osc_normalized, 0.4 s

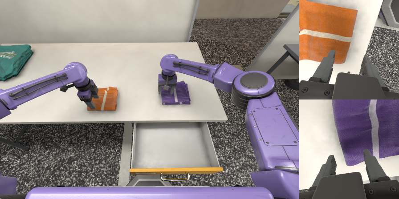R 611 -95 853, 0 0 -100, 1 -100 0, 61. L 517 294 882, 0 0 -100, -100 -1 0, 59. Base. Head 0 54. Camera 123 0 1453, 58 0 -81, 0 -100 0

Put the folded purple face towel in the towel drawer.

[0.072, -0.006, -0.066, -0.085, 0.000, 0.000, -0.29, 0.000, 0.000, 0.000, 0.000, 0.000, 0.000, -0.25, 0.000, 0.000, 0.000, 0.000, 0.000]
